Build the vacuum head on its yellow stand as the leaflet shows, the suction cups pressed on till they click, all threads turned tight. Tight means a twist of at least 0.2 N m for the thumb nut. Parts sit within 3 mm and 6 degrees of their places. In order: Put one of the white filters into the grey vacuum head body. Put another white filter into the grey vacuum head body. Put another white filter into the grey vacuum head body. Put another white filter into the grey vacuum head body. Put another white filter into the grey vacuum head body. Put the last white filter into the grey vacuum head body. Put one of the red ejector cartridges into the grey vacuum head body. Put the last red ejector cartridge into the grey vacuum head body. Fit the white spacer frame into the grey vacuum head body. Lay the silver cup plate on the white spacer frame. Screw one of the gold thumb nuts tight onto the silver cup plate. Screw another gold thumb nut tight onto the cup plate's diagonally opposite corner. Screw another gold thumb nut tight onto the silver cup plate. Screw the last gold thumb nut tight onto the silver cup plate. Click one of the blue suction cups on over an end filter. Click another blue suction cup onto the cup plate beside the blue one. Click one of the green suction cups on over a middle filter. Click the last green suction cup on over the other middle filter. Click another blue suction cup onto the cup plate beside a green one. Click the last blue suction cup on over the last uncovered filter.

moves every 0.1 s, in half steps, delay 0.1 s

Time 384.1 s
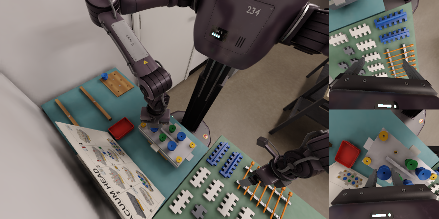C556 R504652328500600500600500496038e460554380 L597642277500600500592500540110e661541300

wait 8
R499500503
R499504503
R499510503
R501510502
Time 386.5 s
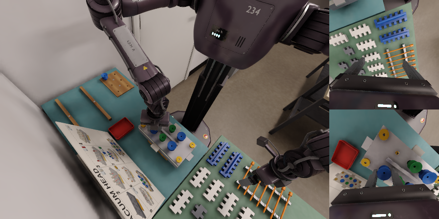C556 R503656328500600500600500496038e461557379 L597642277500600500592500540110e660541299

hold
R499506503
R499500503
R499498503
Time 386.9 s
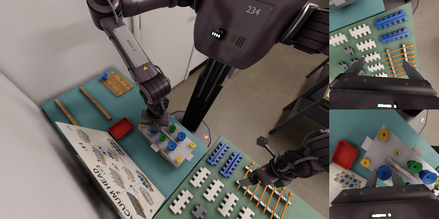C556 R503656328499600500600501496038e461557379 L597642277500600500592500540110e660541299

R499494503
hold
hold
R499498504500500500500
hold
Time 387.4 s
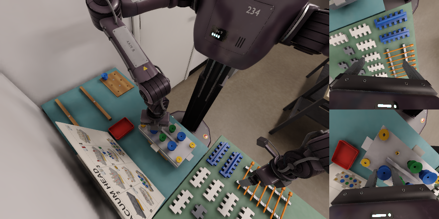C556 R503656328499600500600501496038e461557379 L597642277500600500592500540110e661541300

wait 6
R499498503500500500510
hold
hold
hold
hold
hold
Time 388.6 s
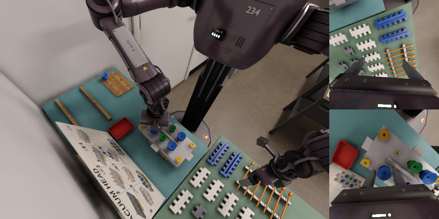C556 R503656328499600500600501496048e461557379 L597642277500600500592500540110e661541300

R501496502
R501484504
R498468507499500498505
R487454517499502498500
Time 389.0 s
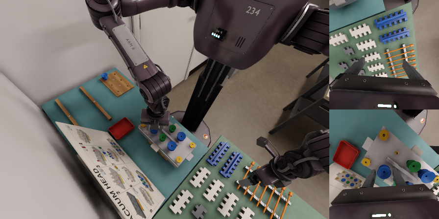C556 R503653328500600500600500496048e460555380 L597642277500600500592500540110e661541300

R472452535
R455472557500504500500
R440498575500506500500
R434512581500506500500e466494589
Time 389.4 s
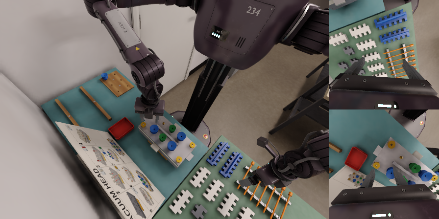C556 R496647336500600500600500494053e455552389 L597642277500600500592500540110e661541300

R434514583500506500500
R436512581500506500500
R436512581500506500500
R436512581500506500500
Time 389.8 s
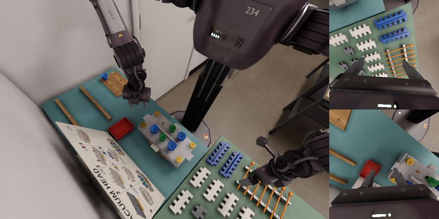C556 R481650354500600500599500489053e448552411 L597642277500600500592500540110e661541300

R437512580500506500500
R436514581501506502500e509492588
R436514581501506502500
R435512579500506500500
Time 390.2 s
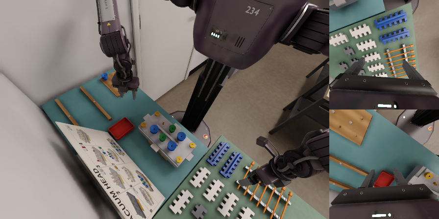C556 R467653371500600500599500485053e449551433 L597642277500600500592500540110e661541300

R437512580500506500500
R437512580500506500500
R437512578500506500500
R435512579501506502500
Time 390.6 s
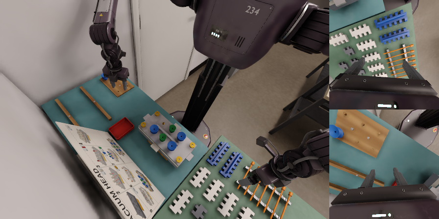C556 R453656389500600499598499480053e455551452 L597642277500600500592500540110e660541299

R436512581501506502500
R437512580500506500500
R437510578500506500500
R437510578500506500500
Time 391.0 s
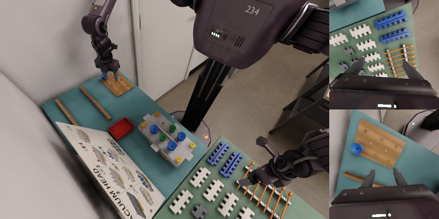C556 R438659406500600500597500476053e462550464 L597642277500600500592500540110e660541299

R441512577501506502500e516504515
R444514569501506502500e510504511
R452516560500506500500e500502500
R469526543
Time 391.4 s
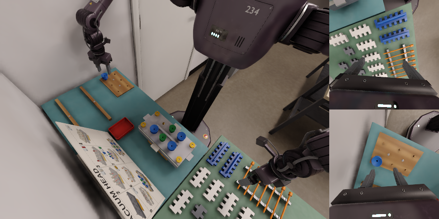C556 R424662424500600500596499471053e465550469 L597642277500600500592500540110e660541299

R483532523
R493524509501500502500
R499514504
R504506501
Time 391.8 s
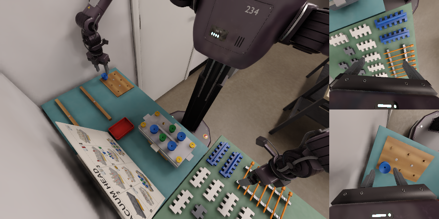C556 R421668427500600500596500470053e463551466 L597642277500600500592500540110e660541299

hold
hold
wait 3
R504498499
R506498498
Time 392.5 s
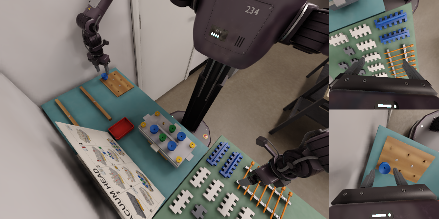C556 R421668427500600500596500470053e463551466 L597642277500600500592500540110e660541299

hold
hold
hold
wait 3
R503508501
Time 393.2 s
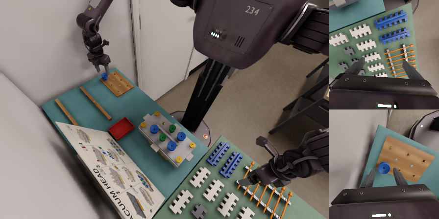C556 R421668426500600500596500470053e463551466 L597642277500600500592500540110e660541299

R501520502
R501528502
R502532499
R502526499
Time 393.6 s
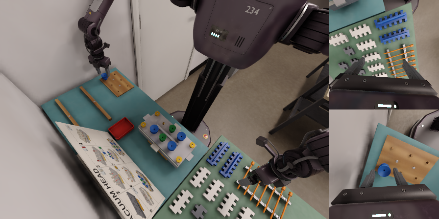C556 R421675426500600500596500470053e460551462 L597642277500600500592500540110e660541299

R503516501
hold
hold
R503498501500500500460
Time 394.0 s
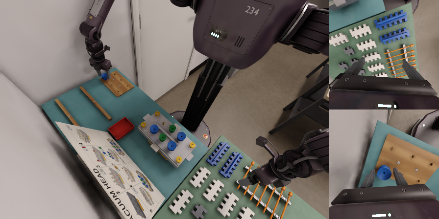C556 R421677426500600500596500470053e459552460 L597642277500600500592500540110e660541299

R503498501500500500460
R503498501500500500460
R503498501500500500460
R502498499500500500490
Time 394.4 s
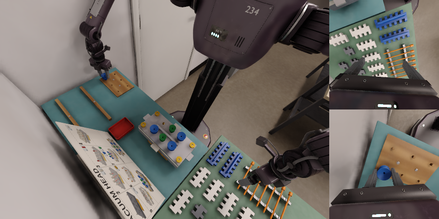C556 R421677426500600500596500470038e459552460 L597642277500600500592500540110e660541299

R502498499500500500490
R503496501500500500490
R503486501
R506472498
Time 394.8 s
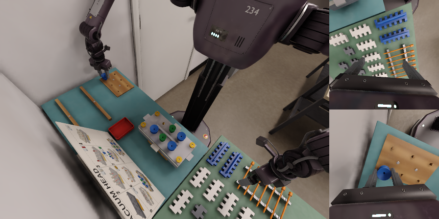C556 R421676426500600500596500470038e459552460 L597642277500600500592500540110e660541299

R522456484
R541448466500498500500
R559458447500496500500
R572472434500496500500
